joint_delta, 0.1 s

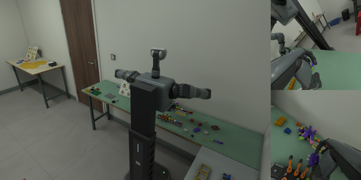R joints 63 36 -89 115 -153 87 -71, 394 0 890, 0 0 -100, 99 -15 0, 22, tips 17 19 108, 26 72 109, 6 45 64, -14 42 57. L joints 26 78 -42 72 115 -98 -133, 397 520 923, -2 -2 -100, 59 81 -3, 14, tips 18 -25 108, 26 -67 109, 6 -44 75, -13 -40 67. Torso joints 761. Base. Camera -986 -601 1889, 70 54 -46, 61 -79 0

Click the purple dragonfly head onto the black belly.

R556365452439543544595485t501514496i499487495m500500500r500499500 L501499500498500499499501t500500500i500500501m500500500r500500500 B500500500
